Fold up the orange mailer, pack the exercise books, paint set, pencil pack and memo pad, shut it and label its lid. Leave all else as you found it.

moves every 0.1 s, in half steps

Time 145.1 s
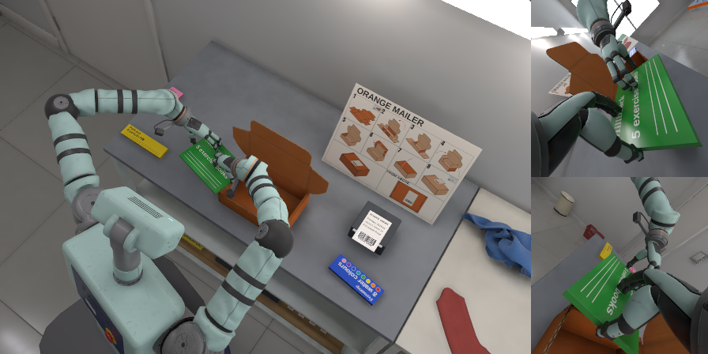C561 R469842443489599512435484574066t513500604i518578605m504579605e506771358 L453842469516599495407517531067t513501604i518421606m503421605e358785459

B500499501
Rt501519501
B501496502
Lt508482500 B504485507
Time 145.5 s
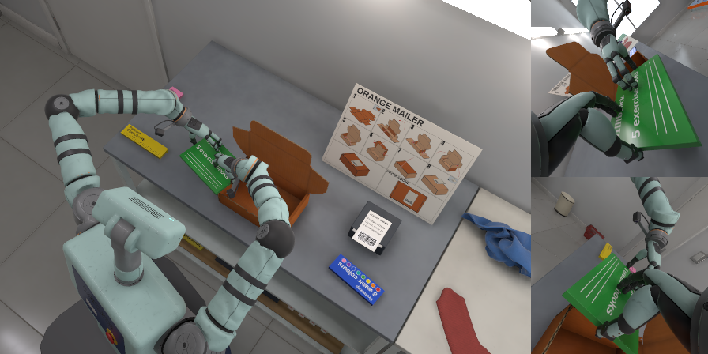C561 R469842443489599512434484574067t512499604i518578605m504579605e507771358 L453842469517598495407517531067t513500604i518421606m503421605e358785458

B507470514
Rt501520500 B509461518
B509460518
B507467515
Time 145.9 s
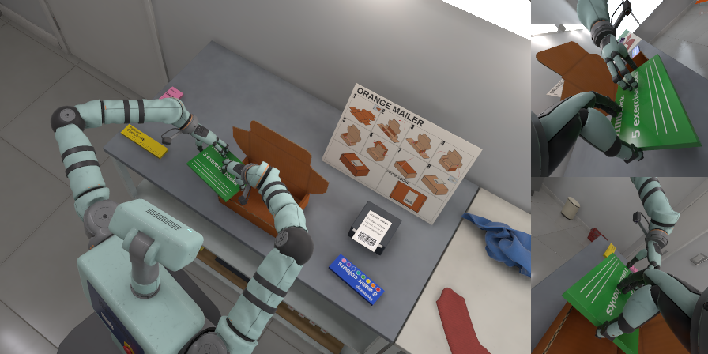C561 R478842436488599512431483570067t513499605i518578605m504579605e519771353 L461842461516599496405517526067t513500604i518421606m503421605e365785447

B504482508
Rt501521500
hold
B500500501
